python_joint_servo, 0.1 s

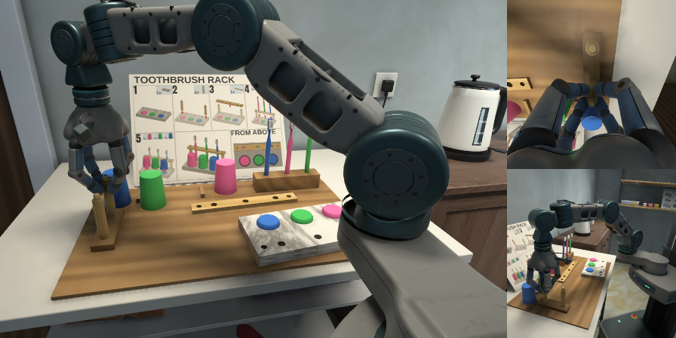R joints 40 -57 49 54 0 77 9, 674 39 855, 0 0 -100, 99 13 0, 17, tips 0 -17 158, 19 0 157, 0 19 157, -19 0 157. Torso joints 487. Base. Camera 87 300 1147, 58 -71 -40, -77 -64 3
arm.servo_j([0.699, -0.989, 0.853, 0.938, -0.005, 1.350, 0.162])
arm.gripper.move(0.017)
arm.move_thumb(0.000, -0.017, 0.158)
arm.move_index(0.019, 0.000, 0.157)
arm.move_middle(0.000, 0.019, 0.157)
arm.move_ring(-0.019, 0.000, 0.157)
torso.move(0.487)
base.move(0.000, 0.000, 0.000)

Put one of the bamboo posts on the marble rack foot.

arm.servo_j([0.699, -0.989, 0.853, 0.938, -0.004, 1.350, 0.162])
arm.gripper.move(0.011)
arm.move_thumb(0.000, -0.016, 0.158)
arm.move_index(0.016, 0.000, 0.157)
arm.move_middle(0.000, 0.015, 0.157)
arm.move_ring(-0.013, 0.000, 0.157)
